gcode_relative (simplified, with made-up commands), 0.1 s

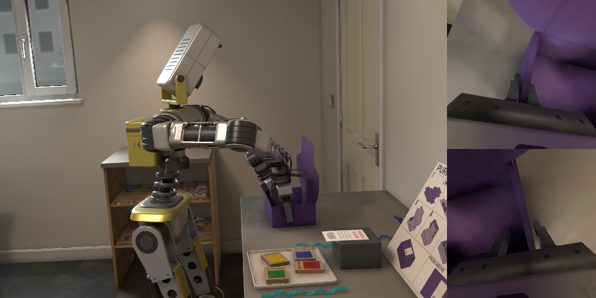R 434 -33 35, 13 4 -99, 26 -97 -1, 50. L 400 177 25, 49 15 -86, 30 -96 0, 10. Base. Camera 613 -1615 565, -24 96 -18, 97 23 -6

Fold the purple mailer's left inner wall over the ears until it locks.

T1 G91 G1 X-4.4 Y-1.6 Z20.2
T2 G91 G1 X0.5 Y0.1 Z0.5 A0.0 B0.0 C0.0 S8.1
